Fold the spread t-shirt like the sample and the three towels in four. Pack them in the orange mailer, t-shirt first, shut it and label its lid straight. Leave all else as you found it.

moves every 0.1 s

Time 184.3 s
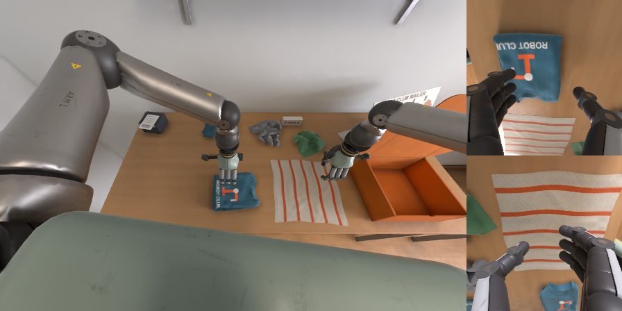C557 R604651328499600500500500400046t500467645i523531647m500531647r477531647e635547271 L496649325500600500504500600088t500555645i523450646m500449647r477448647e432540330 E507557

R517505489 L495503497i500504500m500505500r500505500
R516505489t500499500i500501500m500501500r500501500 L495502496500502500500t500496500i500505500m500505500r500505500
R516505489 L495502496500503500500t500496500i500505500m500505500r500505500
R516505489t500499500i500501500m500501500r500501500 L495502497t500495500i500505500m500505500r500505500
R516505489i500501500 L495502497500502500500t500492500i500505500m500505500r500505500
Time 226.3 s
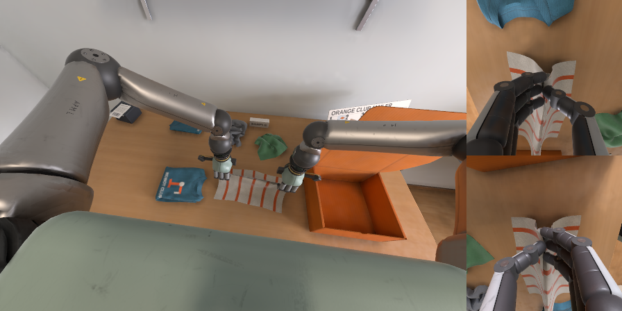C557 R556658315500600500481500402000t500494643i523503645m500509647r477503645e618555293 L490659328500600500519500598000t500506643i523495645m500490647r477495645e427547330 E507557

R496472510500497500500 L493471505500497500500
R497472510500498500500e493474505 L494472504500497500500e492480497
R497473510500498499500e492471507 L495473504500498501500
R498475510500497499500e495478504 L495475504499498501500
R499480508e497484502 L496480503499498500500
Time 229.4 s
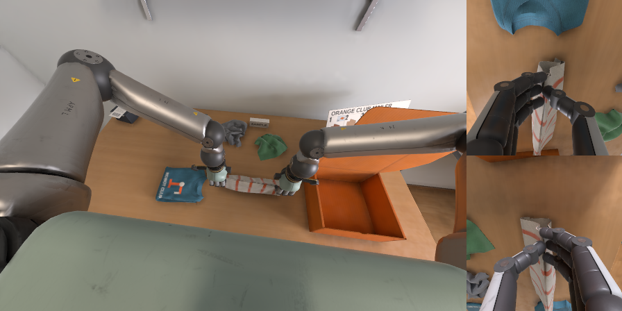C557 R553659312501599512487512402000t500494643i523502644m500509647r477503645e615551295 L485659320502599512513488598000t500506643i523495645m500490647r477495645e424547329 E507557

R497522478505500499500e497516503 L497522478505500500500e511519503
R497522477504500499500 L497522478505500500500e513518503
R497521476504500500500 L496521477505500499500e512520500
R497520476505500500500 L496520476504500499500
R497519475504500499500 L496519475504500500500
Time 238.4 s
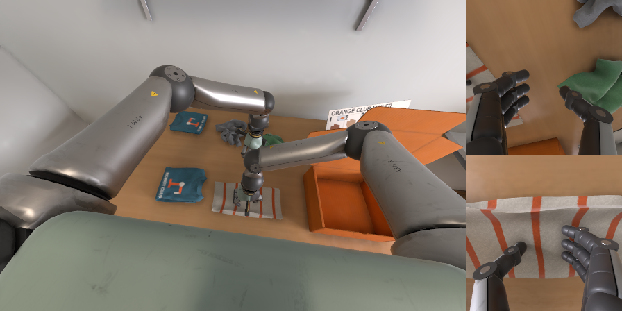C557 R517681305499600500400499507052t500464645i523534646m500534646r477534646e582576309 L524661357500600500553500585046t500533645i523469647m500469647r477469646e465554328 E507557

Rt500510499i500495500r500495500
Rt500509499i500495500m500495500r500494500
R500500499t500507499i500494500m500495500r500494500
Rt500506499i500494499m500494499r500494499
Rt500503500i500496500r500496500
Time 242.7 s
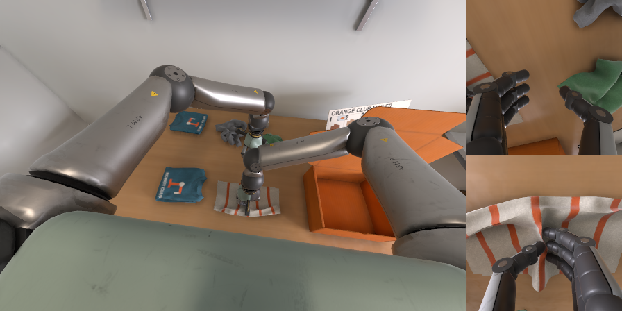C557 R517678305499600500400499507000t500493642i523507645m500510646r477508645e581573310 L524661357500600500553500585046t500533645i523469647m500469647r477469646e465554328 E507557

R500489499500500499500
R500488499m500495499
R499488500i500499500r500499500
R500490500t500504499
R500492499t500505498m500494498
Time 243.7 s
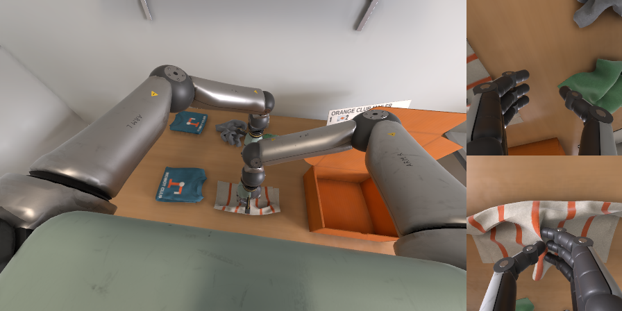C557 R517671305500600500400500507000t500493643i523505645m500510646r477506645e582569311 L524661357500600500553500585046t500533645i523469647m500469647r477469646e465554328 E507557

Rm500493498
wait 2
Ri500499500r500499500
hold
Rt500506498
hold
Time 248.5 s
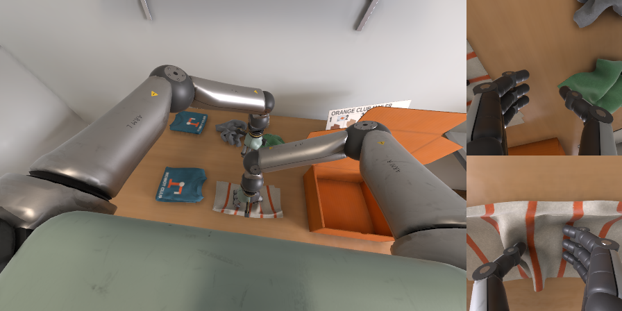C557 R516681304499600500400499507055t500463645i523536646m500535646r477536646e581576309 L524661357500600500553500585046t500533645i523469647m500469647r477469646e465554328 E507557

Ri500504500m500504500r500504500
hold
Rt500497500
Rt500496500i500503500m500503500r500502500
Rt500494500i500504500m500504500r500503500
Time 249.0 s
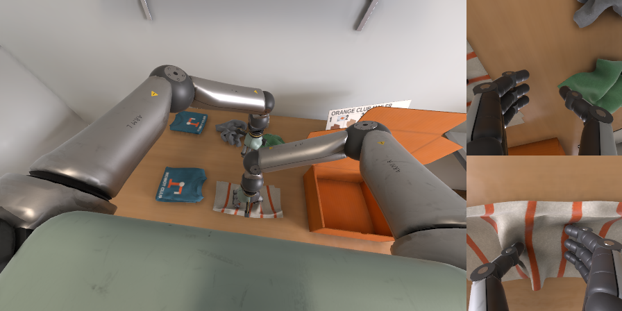C557 R516681304499600500400499507063t500459644i523540646m500539646r477540646e581576309 L524661357500600500553500585046t500533645i523469647m500469647r477469646e465554328 E507557

Rt500493500
hold
Rt500495500
Rt500497500
Rt500495500i500503500m500503500r500504500
Rt500495500
Rt500495500
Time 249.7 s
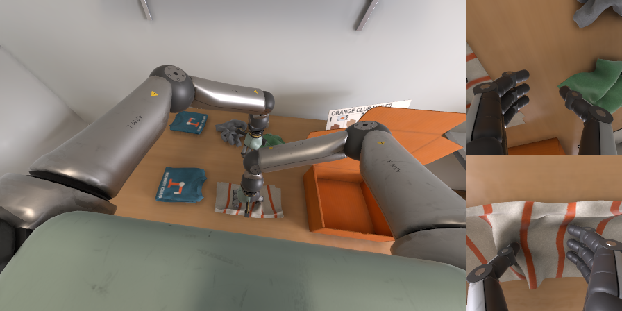C557 R516681304499600500400499507074t500452645i523544646m500544646r477543646e581576309 L524661357500600500553500585046t500533645i523469647m500469647r477469646e465554328 E507557

Rt500497501
Rt500495500i500504500m500504500r500504500
Rt500496500
Rt500496500
hold
Rt500496500i500503500m500503500r500503500
R500498499i500503500m500504500
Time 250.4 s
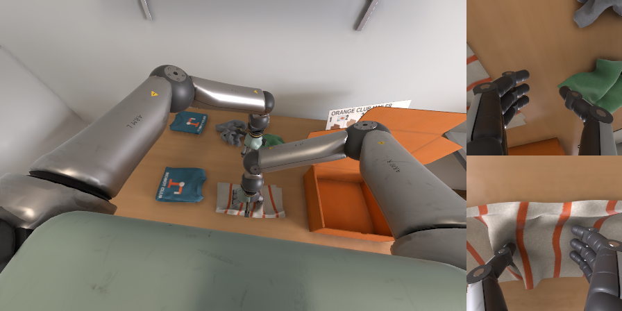C557 R517681304499600500400499507084t500447645i523548646m500548646r477548646e581576309 L524661357500600500553500585046t500533645i523469647m500469647r477469646e465554328 E507557

Ri500503500
Rt500497500i500505500m500505500r500505500
Rt500499500i500504500
hold
Rm500501500
hold
Rt500498500i500502500m500502500r500502500
Rt500497500i500503500m500503500r500503500
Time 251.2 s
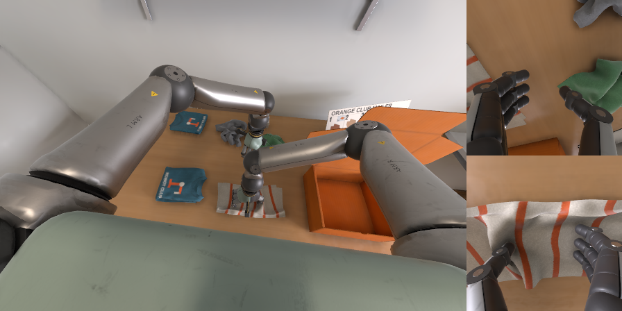C557 R517681304499600500400499507092t500444645i523554647m500554646r477554646e581576309 L524661357500600500553500585046t500533645i523469647m500469647r477469646e465554328 E507557

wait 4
Rt500498500i500502500m500502500r500502500
Rt500496500i500504500m500503500r500503500
Rm500503500
Ri500502500
hold
hold
Rt500498500i500502500m500502500r500503500
Rt500497500i500503500m500503500r500504500
Rm500503500r500503500
hold
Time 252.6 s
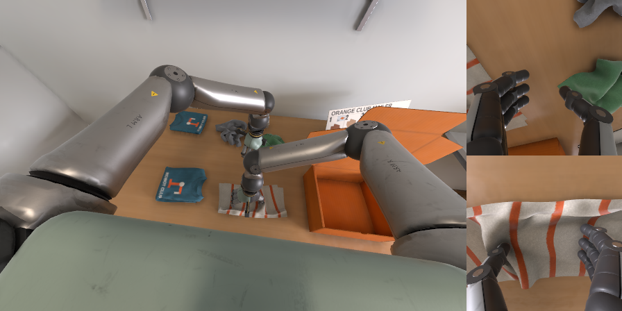C557 R517681304499600500400499507108t500436645i523562647m500562647r477562646e581576309 L524661357500600500553500585046t500533645i523469647m500469647r477469646e465554328 E507557

hold
hold
Rt500497500i500503500m500503500r500503500
hold
Ri500503500m500503500r500503500
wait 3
Rt500497500i500502500m500502500r500502500
Ri500503500m500503500r500503500
Rt500497500
hold
Rt500497500i500502500m500502500r500502500
Rt500497500i500503500m500503500r500503500
Rm500502500
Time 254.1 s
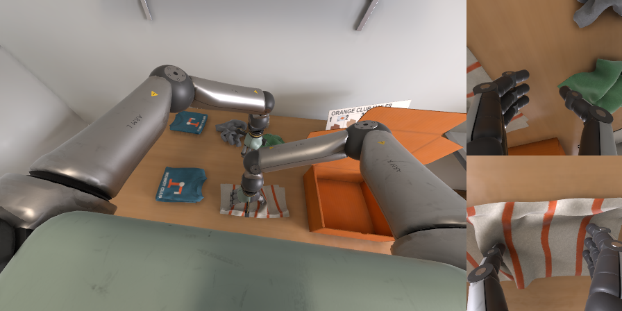C557 R517681304499600500400499507124t500429645i523570646m500570646r477570646e581576309 L524661357500600500553500585046t500533645i523469647m500469647r477469646e465554328 E507557

Ri500501500
R499498499t500497500i500502500m500502500r500502500
R499496499t500497500i500502500
R499493499m500502500
R500489498
R500485496t500501501i500498501m500498501r500498501
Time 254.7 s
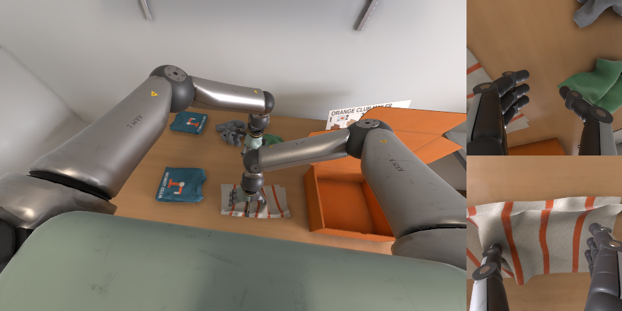C557 R516679304499600500400499507126t500425645i523574646m500574646r477574646e582574309 L524661357500600500553500585046t500533645i523469647m500469647r477469646e465554328 E507557

R500482494t500505502i500496501m500496501r500496501
R499483493t500503500i500497500m500496500e499487504
R499484492t500504499i500496500m500496500r500497500e498490503
R498487491i500497500m500496500r500496500e498491503
R499491492t500503499i500496500m500497500e496490503
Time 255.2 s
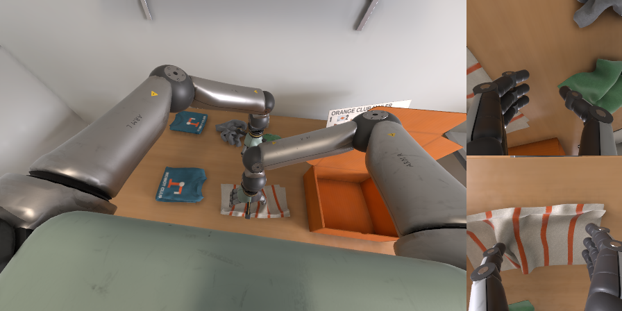C557 R516670300499600500400499507121t500429645i523569647m500568647r477569647e582569311 L524661357500600500553500585046t500533645i523469647m500469647r477469646e465554328 E507557

R499495495t500501500i500501500m500501500r500501500
R499498497t500503501i500499500m500499500r500499500
R500499498t500500499
Rt500501500i500500499m500499500r500499500
Rt500505501i500498500m500498500r500498500
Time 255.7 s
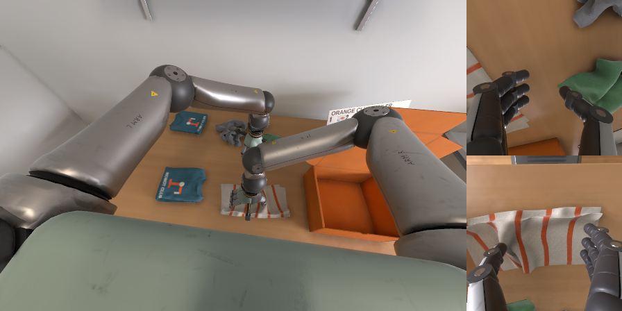C557 R516668299499600500400499507117t500431645i523567647m500566647r477566647e581567311 L524661357500600500553500585046t500533645i523469647m500469647r477469646e465554328 E507557

R499499499500498499500t500502500 L497498498500499499500
R499498499500496499500t500502500i500499500m500500499r500500499 L492497496
R498497498500493500500t500504501i500498501m500498501r500499501 L486495495500498498500
R497497498501491500500t500501500i500498500m500498500r500499500 L482494493499497497500e475493505
R496497498501489500500t500503500i500496500m500496500r500496500 L478493492499497497500
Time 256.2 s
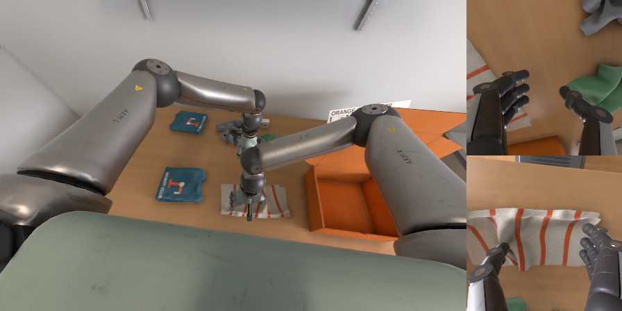C557 R515668298500600500400500495110t500435646i523564647m500563647r477564647e580566312 L518659355503600499550499586046t500533645i523469647m500469647r477469646e457552330 E507557

R496496497500487500500t500502499r500497499 L475492491499497497500
R495497496500486500500t500502499i500497499m500497499r500497499 L473492491499496496500
R495497496500486500500t500502499i500497499m500496499r500496499 L473491491499496496500
R495498497500486500500t500502500i500496500m500496500r500495500 L474491491499496496500
R494498497500486500500t500503500i500495500m500495500r500495500 L474491491499496496500
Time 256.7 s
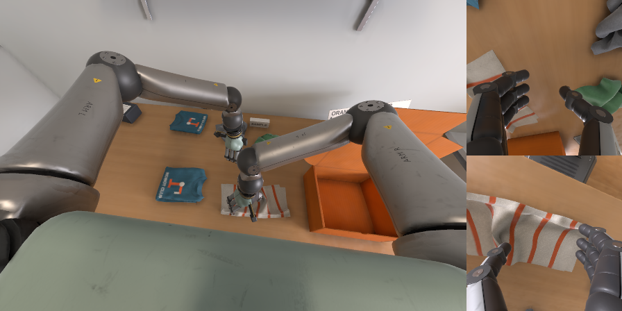C557 R513666297500600500405500469102t500438645i523559647m500558646r477558646e577565313 L504655351511599499544497590046t500533645i523469647m500469647r477469646e436548331 E507557

R494498497500486500500t500506500i500495500m500494500r500494500 L473490490499497497500
R494498496500486500500t500506500i500495500r500494500e492493503 L473490491499497497500
R494499496500486500500t500506500i500495500m500495500r500494500e491493503 L474490491499496496500
R493499496500486500500t500507500i500495500m500495500r500495500e492497502 L474490491498496495500
R493500496500485500500t500509500i500495500m500494500r500494500 L473490491498496494500
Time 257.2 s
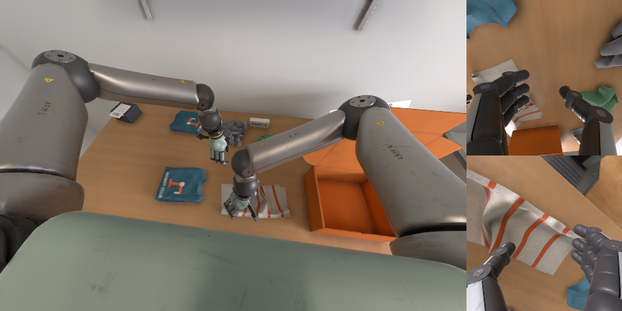C557 R509666296500600500417500445086t500446645i523551647m500550646r477550646e572562314 L489650346519598498537495593046t500533645i523469647m500469647r477469646e415546326 E507557

R491500496500484500500t500508500i500495500m500494500r500495500 L472490491497495493500
R490501496500484500500t500509500i500495500m500494500r500494500 L472490490496495491500m500499500
R489502496501485500500t500506500i500495500m500495500r500495500 L472490490496495491500
R488502496501485500500t500507500i500495500m500495500r500495500 L472491490497495491500t500501500i500499500r500499500
R488503496500484500500t500500499i500495500m500495500r500495500 L472490491497494491500
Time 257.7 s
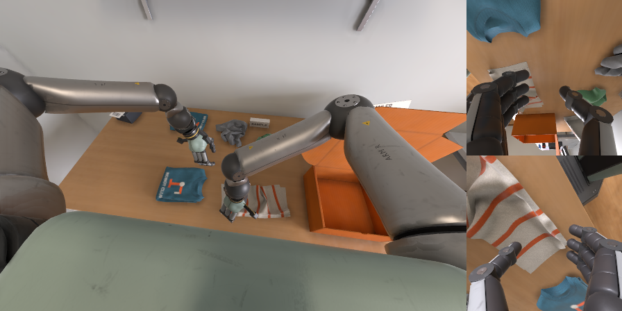C557 R503667294500600500437500422069t500456645i523544646m500542646r477542646e565562315 L474645342535594495527496596047t500533645i523469647m500469647r477469646e391547314 E507557

R488503495500484500500t500502500i500495500m500495500r500495500 L472489491496494491500m500499500e465500470
R488504495500484501500t500504500i500495500m500495500r500495500 L473489491496495491500t500501500e468499470
R489504495500484501500i500495500m500495500r500495500 L473488491497495490500t500501500i500499500m500499500r500499500
R490504495500484500500t500505500i500495500m500495500r500495500 L472487491497495491500
R492505495500485500500t500505500i500495500m500495500r500495500 L472486491497495491500t500501500i500499500m500499500r500499500
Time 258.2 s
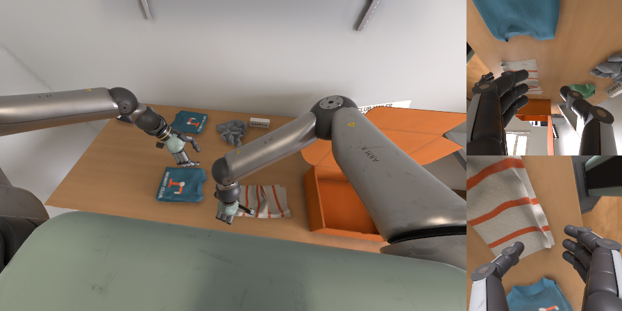C557 R497670292500600500464500407058t500460645i523538646m500535646r477536646e557563315 L459638337551586493516498599048t500534645i523468647m500468647r477468646e372548295 E507557

R493506495500486500500t500505500i500495500m500495500r500495500 L472484491497496490500t500501500i500499500
R494507495501488500500t500505500i500495500m500495500r500495500 L472482492497497489500t500502500i500499500m500499500r500499500
R495508495502490500500t500505500i500495500m500496500r500495500 L471478493497499488500i500499500m500499500r500499500
R497509495502492500500t500505500i500495500m500495500r500495500 L473476494498500487500i500499500m500499500
R498510496502494500500t500505500i500495500 L476475495498500488500i500499500m500499500r500499500
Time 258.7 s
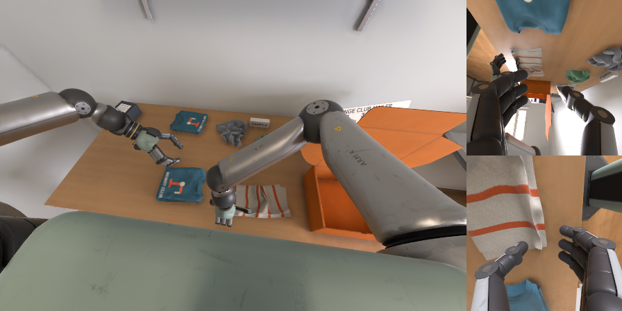C557 R494674290501600502483502401045t500466645i523531647m500529646r477529646e551565314 L444626334569572492512500599051t500535645i523467647m500467647r477467646e362549275 E507557

R498509496502495500500t500505500i500495500m500497500r500497500e491504498 L480478495498500490500
R499507496501496500500t500501500i500499500m500500501r500500501e493501499 L486483496499500492500
R500504498t500504499i500498500m500498500r500498500 L492489497
Rt500502500m500499500r500499500 L497495498500501498500
R501500499t500503500
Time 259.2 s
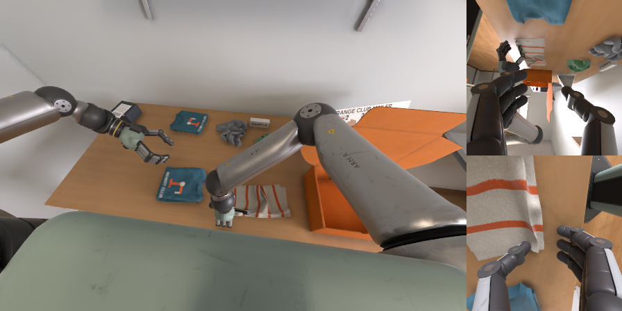C557 R493677290501600503487503401039t500470645i523527647m500527647r477527647e549567314 L438620333576564491513500599051t500535645i523466647m500466647r477466646e360550268 E507557

Rt500506499i500497499m500497499r500497499 L501499499500500500500
Rt500501500i500499500m500499500r500499500 L501499499
Rm500501500r500501500
Rm500501500r500501500
Rm500501500r500501500 L503499498
R502499499
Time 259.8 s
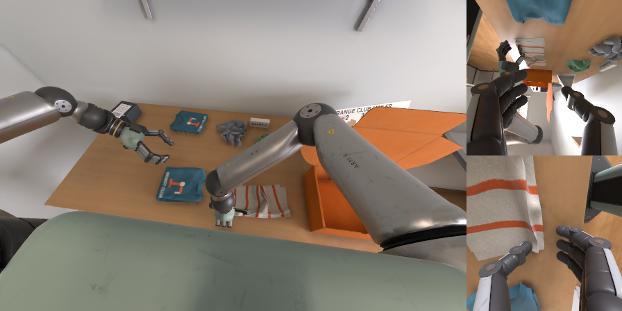C557 R493678290501600503487503401036t500472645i523526646m500526646r477526646e549567314 L438620333576564491512500599051t500535645i523466647m500466647r477466646e360550268 E507557

hold
hold
hold
R500504499501499500500
R500508499e501513497
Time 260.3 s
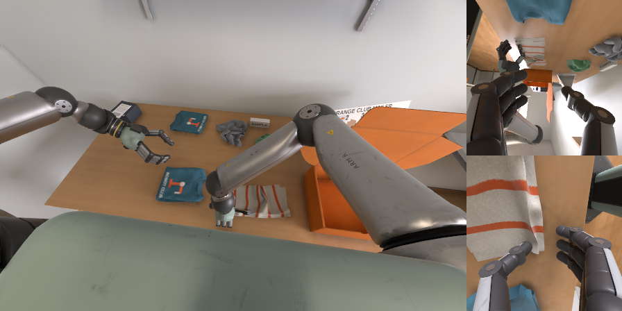C557 R493679290501600504488504401037t500472645i523526646m500526646r477526646e548567314 L438620333576564491512500599051t500535645i523466647m500466647r477466646e360550268 E507557

R500508498e505516497
R501506499t500501500i500499500m500499500r500499500e505513497
R502503500t500502500
R501501500t500506499i500497500m500497500r500497500
R501500501t500502500
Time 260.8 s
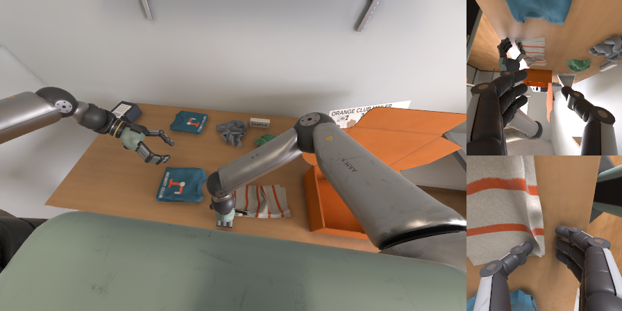C557 R493682290501600504488504401034t500474645i523525646m500525646r477525646e550573313 L438620333576564491512500599051t500535645i523466647m500466647r477466646e359550268 E507557

R501499501501500500500t500502500i500499500m500499500r500499500
R501499501t500505499i500497500m500497500r500497500
Rt500506498i500497499
R501499501t500502500i500497500
R501499501501500500500t500502501i500496500m500496500r500496500
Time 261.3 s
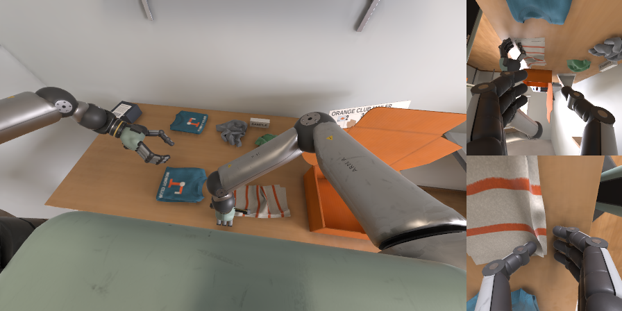C557 R494681291501600505488505401025t500479644i523521646m500522646r477522646e551572313 L438620333576564491512500599051t500535645i523466647m500466647r477466646e360550268 E507557

R501500501t500500501i500499500m500499500r500499500
R501500501t500499501
R501499501501500500500t500502500i500497500m500497500r500497500
Rt500501500i500500501m500499500r500499500
R501499500t500505499i500498500m500498500r500498500
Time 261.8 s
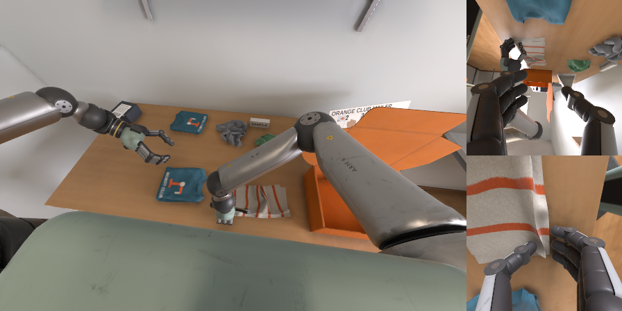C557 R494681292501600506488506401021t500480645i523519647m500519646r477519646e550572313 L438620333576564491512500599051t500535645i523466647m500466647r477466646e360550268 E507557

R501499501499500500500t500501500
R501499501t500503500i500496500m500496500r500496500
R501499501t500503500i500496500m500496500
R501499501499500501500i500496500m500496500r500496500
R501499501t500504500i500495500m500496500r500496500
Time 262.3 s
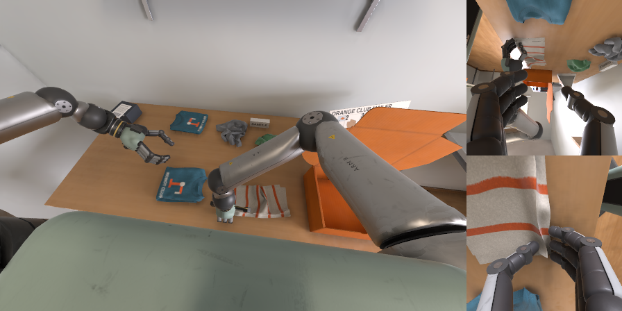C557 R494681293500600505488505401013t500484644i523515646m500515646r477515646e552572313 L438620333576564491512500599051t500535645i523466647m500466647r477466646e360550268 E507557

R501498501499501500500i500495500m500496500r500496500
R501498501t500503500i500495500m500496500r500496500
R501499502499500500500t500504500i500495500m500496500r500496500
R501499502498500501500i500495500m500496500r500496500
R501498500t500504501i500495500m500496500r500496500
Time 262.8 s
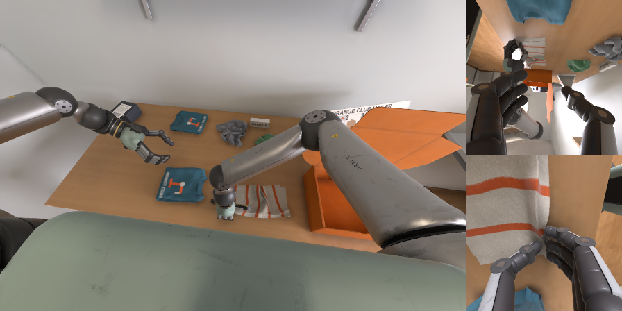C557 R494681294500600502487502401003t500488644i523508647m500509646r477509646e553571313 L438620333576564491512500599051t500535645i523466647m500466647r477466646e360550268 E507557

R501497499499500500500t500504501i500495500m500495500r500495500
R501497499t500504500i500495500m500495500r500495500
R501497499t500505500i500495500m500495500r500495500
Rt500506499i500495500m500493499r500495500
R501498499t500507499m500492499r500495500
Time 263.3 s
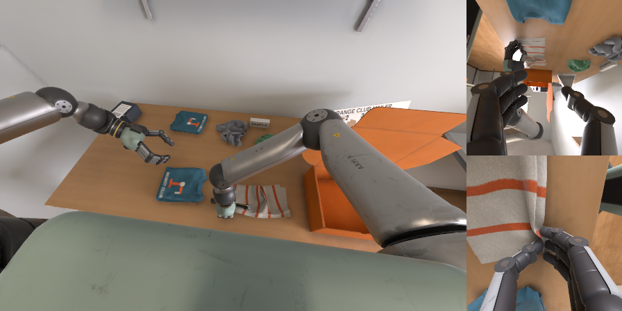C557 R494680294500600501487501401000t500490646i523502647m500508648r477504647e554571313 L438620333576564491512500599051t500535645i523466647m500466647r477466646e360550268 E507557

Rt500506497i500497499m500494498r500498499
Rt500511495i500496498m500492496r500497498
Rt500514493i500494497m500490495r500496498
Rt500514494
Rm500489496
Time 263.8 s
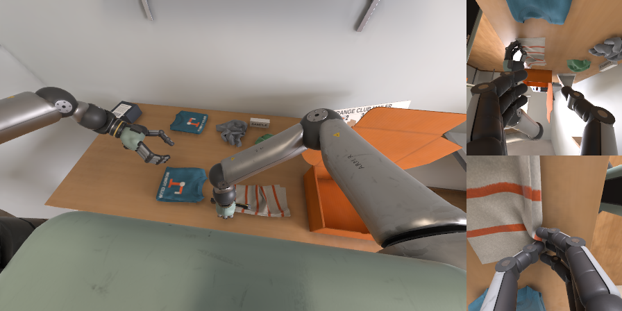C557 R494679294500600501487501401000t500492646i523497645m500509648r477498645e554570313 L438620333576564491512500599051t500535645i523466647m500466647r477466646e360550268 E507557

hold
hold
R502492500501500501500
R504484501
R507477502502500502500
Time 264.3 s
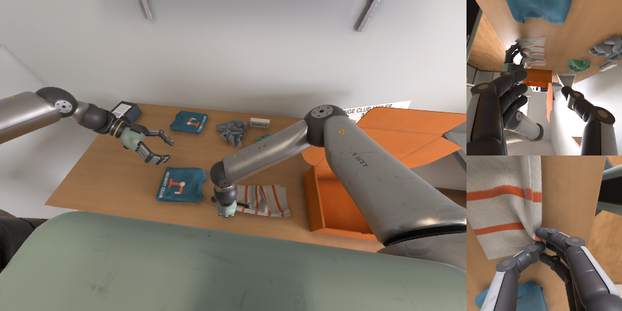C557 R495675295499600503487502401000t500493646i523496645m500509649r477497645e555568314 L438620333576564491512500599051t500535645i523466647m500466647r477466646e360550268 E507557

R508472503503500503500
R510468505502499504500
R512465506501499505500
R513464507500500507500
R514465508500500508500
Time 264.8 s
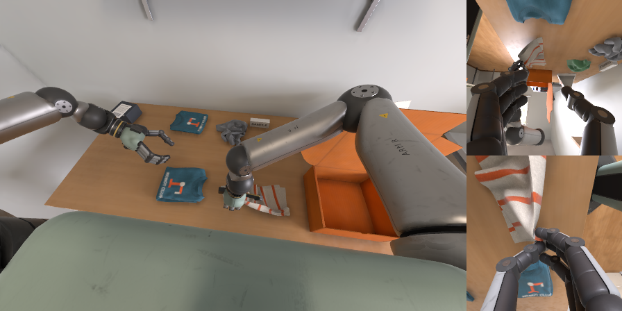C557 R500656298489599505487504401000t500493646i523496645m500509649r477497645e570557315 L438620333576564491512500599051t500535645i523466647m500466647r477466646e360550268 E507557

R515465509500500508500e542477494
R515465509499500508500e543477491
R514465510499500508500e544479487 Le501498501
R514465511499500508500e544483484
R513466511499499508500e542485482
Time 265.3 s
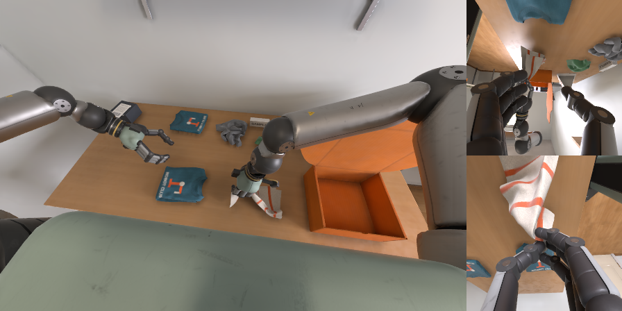C557 R507636305474596504487501401000t500493646i523496645m500509649r477497645e593544310 L438619333576564491512500599051t500535645i523466647m500466647r477466646e359549268 E507557

R512465512500499509500e538485480
R511465513500500510500e539487477
R511467513500500510500e536491476
R511466514501500510500
R511465515502500510500 L501499499
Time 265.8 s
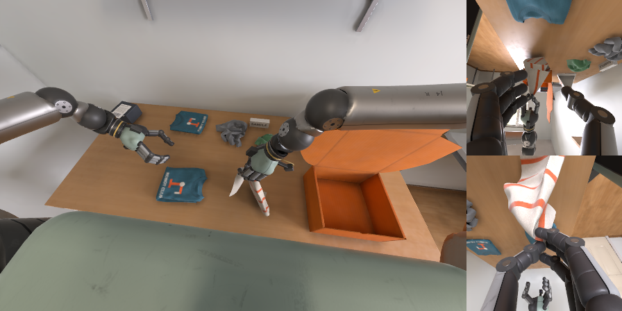C557 R512620312458591505488500401000t500493646i523496645m500509649r477497645e614539297 L438620333576564491512500599051t500535645i523466647m500466647r477466646e359549268 E507557

R510466514501500510500
R508465514501500510500
R506465513501500510500
R503466512501500510500
R500468510501500509500e509495487
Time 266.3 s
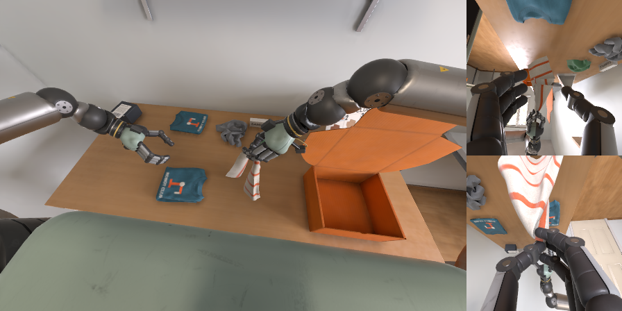C557 R515599320440580507488500401000t500493646i523496645m500509649r477497645e625537285 L438621333576564491512500599051t500535645i523466647m500466647r477466646e359549269 E507557

R497471509501500508500e507495491
R497477507501500507500e503498494
R497484504500500505500
R499491502
hold
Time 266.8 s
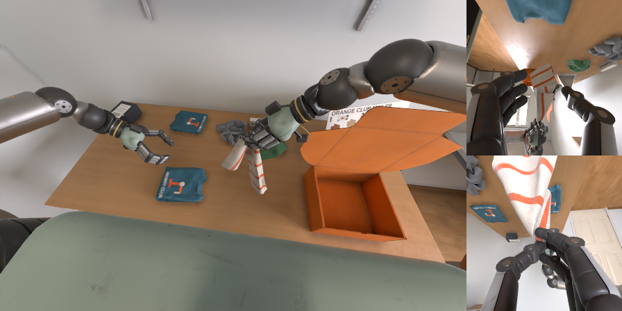C557 R513590323434575508488500401000t500493646i523496645m500509649r477497645e628535282 L438620333576564491512500599051t500535645i523466647m500466647r477466646e359549268 E507557

hold
hold
hold
hold
hold
